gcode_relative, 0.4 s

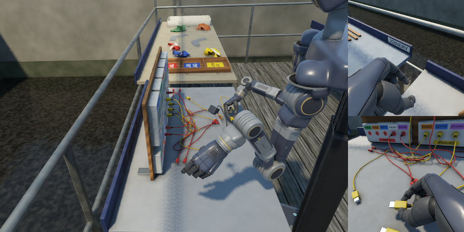R 388 -221 37, -29 60 -75, 89 46 3, 2, tips 15 35 124, 18 60 126, 6 43 70, -10 40 61, -21 40 55. L 379 460 242, 61 -8 -79, -17 -98 -3, 15, tips 15 -26 124, 15 -68 126, 6 -44 74, -10 -40 66, -21 -39 59. Base. Camera 147 1010 809, 38 -76 -53, -90 -43 -3

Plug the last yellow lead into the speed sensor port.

T1 G91 G1 X57.5 Y-18.5 Z40.3 A0.1 B-0.1 C-14.1 S0.0
T1 M100 (thumb) 0.4 -8.5 4.2
T1 M100 (index) -1.8 9.6 5.0
T1 M100 (middle) 0.1 0.1 -3.8
T1 M100 (ring) 0.1 0.0 -1.8
T1 M100 (little) -0.5 -0.2 -1.7
T2 G91 G1 X0.0 Y0.0 Z0.0 A0.0 B0.0 C0.0 S14.1
